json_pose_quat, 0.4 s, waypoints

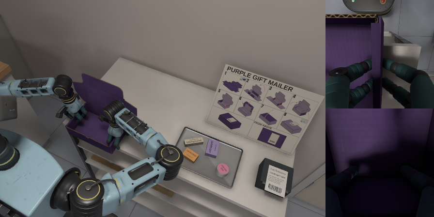R 414 -84 17, 0 1 -100, 100 1 0, 66, tips 18 -41 131, 19 41 131, -19 41 131, -19 -41 131. L 411 140 42, 0 -6 -100, -1 100 -6, 3, tips 18 9 127, 19 -10 128, -19 -10 128, -19 9 128. Base. Camera -44 -490 1029, 56 24 -80, 44 -90 3
{"right": {"position": [0.414, -0.084, 0.017], "rotation": [0.004, -0.705, -0.709, -0.005], "gripper": 0.066, "thumb": [0.018, -0.041, 0.131], "index": [0.019, 0.041, 0.131], "middle": [-0.019, 0.041, 0.131], "ring": [-0.019, -0.041, 0.131]}, "left": {"position": [0.411, 0.140, 0.042], "rotation": [0.001, -0.007, 0.999, -0.032], "gripper": 0.003, "thumb": [0.018, 0.009, 0.127], "index": [0.019, -0.010, 0.128], "middle": [-0.019, -0.010, 0.128], "ring": [-0.019, 0.009, 0.128]}, "base": [0.000, 0.000, 0.000]}

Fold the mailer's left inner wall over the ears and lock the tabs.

{"right": {"position": [0.413, -0.085, 0.009], "rotation": [-0.001, -0.704, -0.710, 0.001], "gripper": 0.069, "thumb": [0.019, -0.044, 0.132], "index": [0.019, 0.042, 0.131]}, "left": {"position": [0.411, 0.143, 0.046], "rotation": [0.001, -0.006, 0.998, -0.062], "gripper": 0.000, "thumb": [0.018, -0.008, 0.118], "index": [0.019, 0.018, 0.110], "middle": [-0.019, 0.018, 0.110], "ring": [-0.019, -0.021, 0.108]}}
